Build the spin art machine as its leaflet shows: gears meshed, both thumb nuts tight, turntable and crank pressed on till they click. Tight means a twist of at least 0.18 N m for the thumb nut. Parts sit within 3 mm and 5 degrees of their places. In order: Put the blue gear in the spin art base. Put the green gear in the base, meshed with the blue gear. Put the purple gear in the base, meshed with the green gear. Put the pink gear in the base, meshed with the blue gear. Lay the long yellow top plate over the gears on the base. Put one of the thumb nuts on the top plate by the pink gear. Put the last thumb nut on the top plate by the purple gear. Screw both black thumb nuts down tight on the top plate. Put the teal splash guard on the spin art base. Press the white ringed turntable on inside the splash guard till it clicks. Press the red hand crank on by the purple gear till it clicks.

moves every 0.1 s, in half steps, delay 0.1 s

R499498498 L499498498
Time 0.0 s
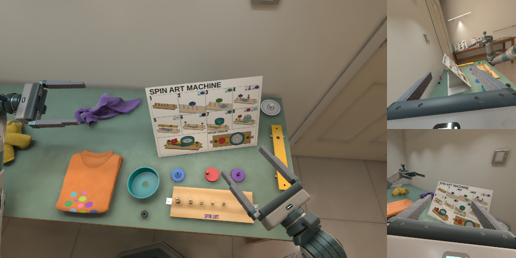C559 R528640309447507585585506552128e578717236 L403637360600507505504512401128e317682291

hold
L498498501503498500500
L498500507508494504500
L495502517515490506500
L493504523522486508500
L490506533529482510500
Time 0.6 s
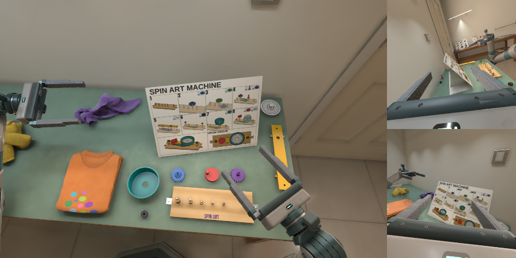C559 R528640309447507585585506552128e578717236 L403637361599508508507516401128e316682290

L488506540536478513500
L483506549544476516500e484490492
L478502556550472522500
L470498562558470525500
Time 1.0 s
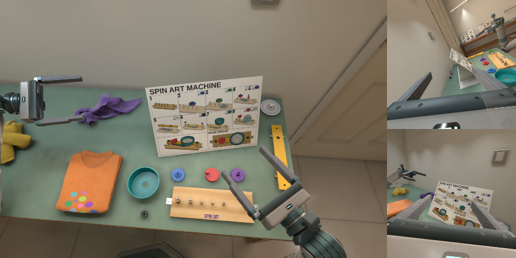C559 R528640309447507585585506552128e578717236 L402638368597512521515534407128e315681290

L462492565566466529500
L457484568573464534500e477490487
L449474568579464539500e472484484
L441462564587462546500e469480484
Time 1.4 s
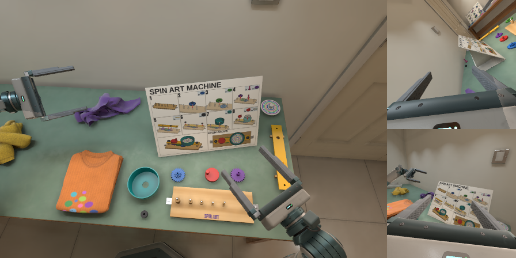C559 R528640309447507585585506552128e578717236 L397638378589516542522567429128e311680288

L436448558594462551500e469486481
L432434549599462557500e468484479
L432418536604462563500e467482478
L435404521607462568500e466480476
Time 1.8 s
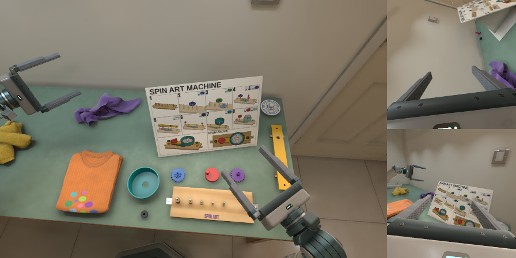C559 R528640309447507585585506552128e578717236 L387631389574510567509596475128e306677285

L443392502612464574500
L451382480616464579500
L465376459619464582500e466482473
L479376435621462585500
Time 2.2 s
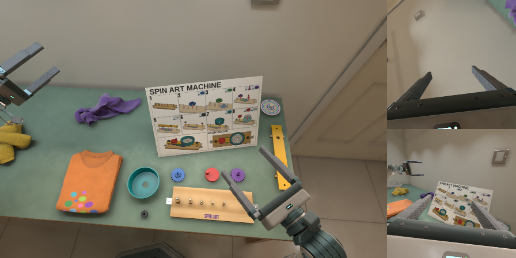C559 R528640309447507585585506552128e578717236 L377615391558490581469589534128e301673281

L497380413624462588500
L516390391623462591500
L534404371626464592500
L551424355626466592500
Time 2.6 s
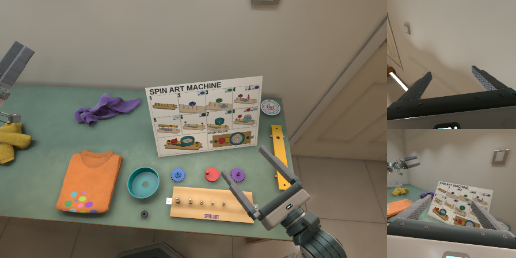C559 R528640309447507585585506552128e578717236 L376596379554462576427525564128e295671276

L565450344628468590500
L578476334626472589500
L585506331627476586500
L591534328625482584500
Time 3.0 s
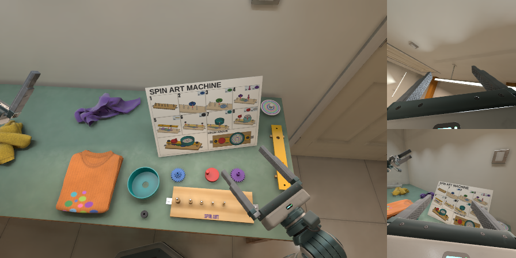C559 R528640309447507585585506552128e578717236 L385585355566446553425445537128e289668271

L594564332622488580500
L592592336618496578500
L582616343612504574500
L570636356607510574500
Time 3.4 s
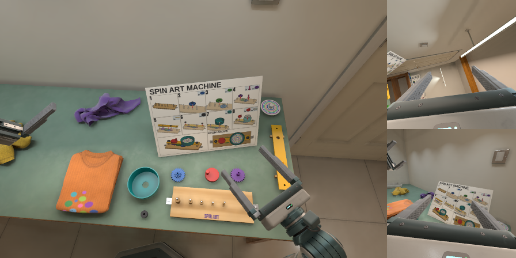C559 R528640309447507585585506552128e578717236 L400593328586455524459411478128e285665265

L555652370600514571500
Re498500501 L537660386595516568500e487488480
L520664403586520564500
L505662419580522562500
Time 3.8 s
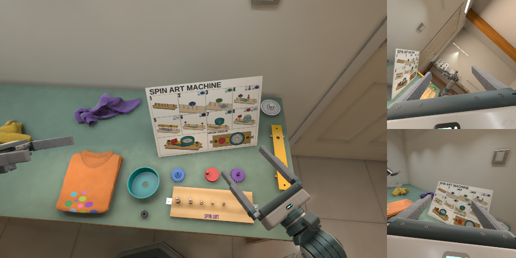C559 R528640309447507585585506552128e578717236 L411616306599485501490429430128e281662261

L490656436572522558500
L481644446566522555500
L472632458558522551500
L467618468552520546500
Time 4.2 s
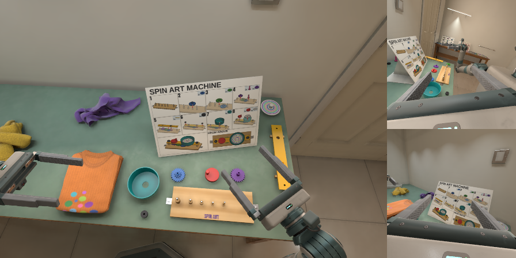C559 R528640309447507585585506552128e578717236 L411642295598520491499463407128e280662258

L463604476542518541500
L464588483536516535500
L466572486529514530500
L471558490523512525500
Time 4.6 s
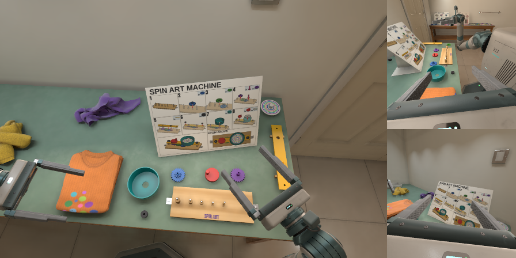C559 R528640309447507585585506552128e578717236 L405660291589544490495488401128e278661255

L477542493518510519500
L483528495511506514500
L490514497506504508500
hold
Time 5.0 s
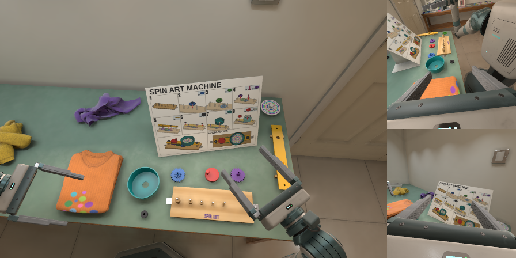C559 R528640309447507585585506552128e578717236 L401669289582556491489499401128e277660255

hold
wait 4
L498498497
hold
hold
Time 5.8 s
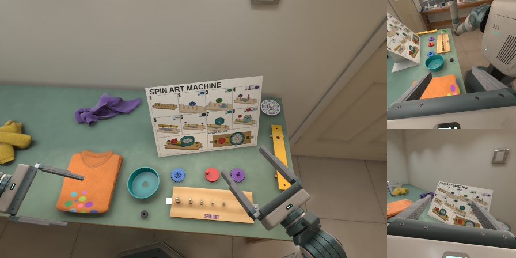C559 R528640309447507585585506552128e578717236 L401669289581557490489500401128e278660255

L499498496
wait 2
L499498498
R498494497 L499494498
R498488497e502490499 L499488498e500486500
R499476496e502478499 L499478498e500476500
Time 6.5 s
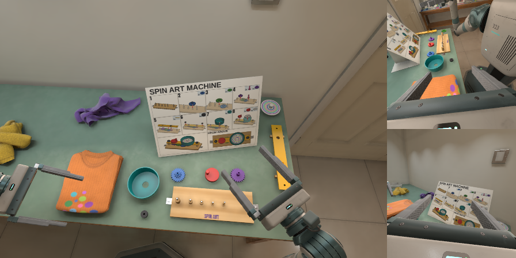C559 R528640309447507585585506552128e578717236 L401669289581557490489500401128e277660254

R500464497e499466498 L499466498e500464500
R500454497e499456498 L499454498e500454500
R499444498e501444502 L500444497e501446502
R499434498e507434502 L500434497e502442503
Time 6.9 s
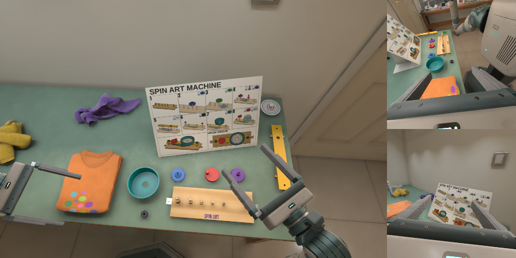C559 R528636309447507585585506552128e578712236 L401665289581557490489500401128e277655254

R499432498e508432504 L500432497e502442503
R499438498e504440502 L499438498e501446502
R499444498e500446500 L499444498e500448500
R500444497e497448500 L499446498e500448500
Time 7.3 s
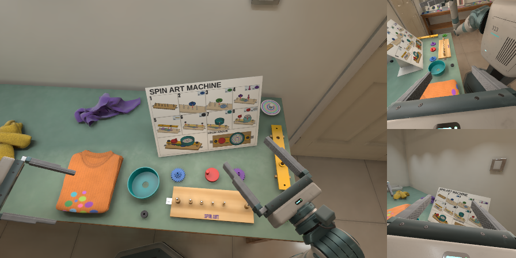C559 R528625309447507585585506552128e579702236 L401654289581557490489500401128e278645255

R499440496e500442500 L499440498e500444500
R499440496e500444500 L499442498e500444500
R498440497e501442502 L499440498e500444500
R499444498e500446500 L499444498e500446500
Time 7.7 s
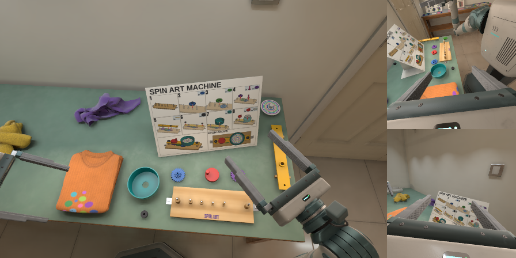C559 R528616309447507585585506552128e579693236 L401645289581557490489500401128e278636255

R499444498e500448500 L499446498e500446500
R499446498e499450498 L500448497e500448500
R499444498e500446500 L500444497e500446500
R499444498e500448500 L500444497e500448500
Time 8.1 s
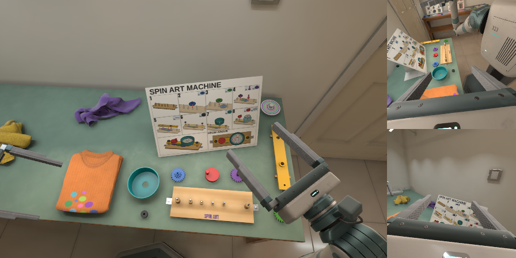C559 R528607309447507585585506552128e579684236 L401636289581557490489500401128e278627255

R499442496e500444500 L498442497e500446500
R499442496e500444500 L498442497e500446500
R499442496e500444500 L499442498e500446500
R499444498e500446500 L499444498e501446502
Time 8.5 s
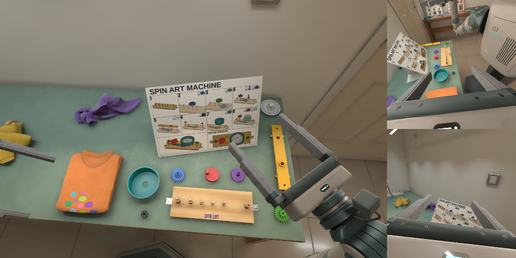C559 R528598309447507585585506552128e579675236 L401627289581557490489500401128e278618255

R499444498e500446500 L499446498e501448502
R499444498e500446500 L499446498e500448500
R498444497e500446500 L500446497e500448500
R499444496e500448500 L500444497e500446500
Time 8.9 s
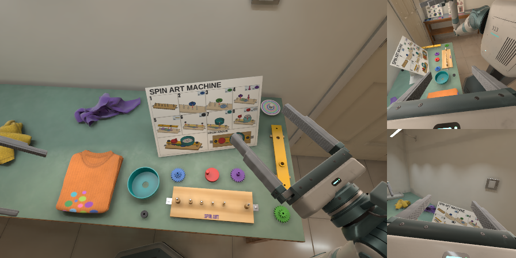C559 R528590309447507585585506552128e579666236 L401620289581557490489500401128e278609255

R499446496e497450500 L499446496e500448500
R500448497e496452498 L498448497e500448500
R499454498e492456496 L498454497e499450498
R499462498e493464495 L499462498e499458498
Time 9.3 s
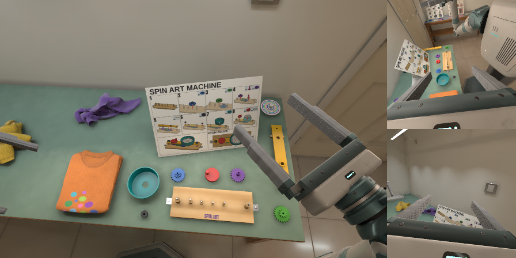C559 R528581309447507585585506552128e579657236 L401610289581557490489500401128e278601255

R498472497e496474498 L499474498e500470500
hold
hold
hold
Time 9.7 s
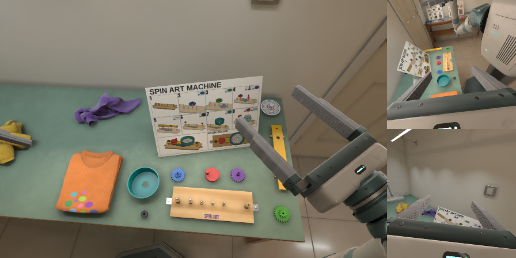C559 R528576309447507585585506552128e578653236 L401605289581557490489500401128e277595254

hold
B501500497
B503500488
B507500476
